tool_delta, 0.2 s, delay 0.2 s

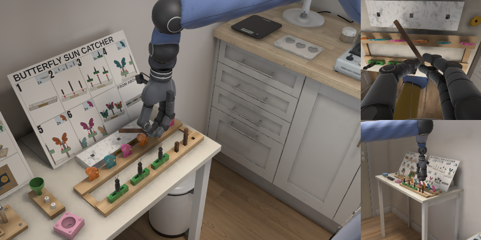R -36 733 853, -8 99 -8, 66 11 74, 0, tips 0 -12 176, 15 12 178, -15 4 177. Base. Camera 844, 4 63 78, 100 -6 0

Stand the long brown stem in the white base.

R509497492508479525500t500504498i500494498m500500500 B500500500
